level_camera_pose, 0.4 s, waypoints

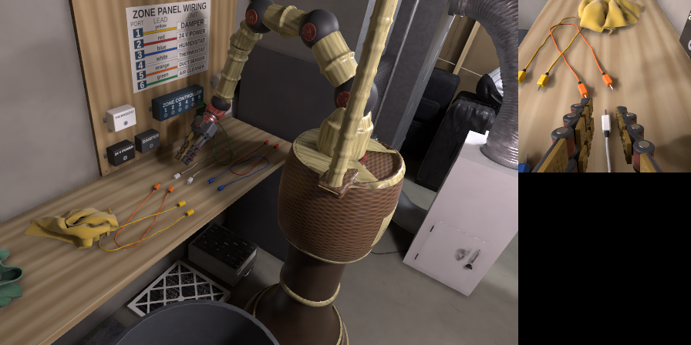R -211 793 1181, -45 60 -66, -82 0 57, 28. Base. Camera 1738, 7 58 82, 99 -12 0
R447698545455560434418500557028 B500500500

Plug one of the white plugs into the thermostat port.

R444712542456560433417500555028
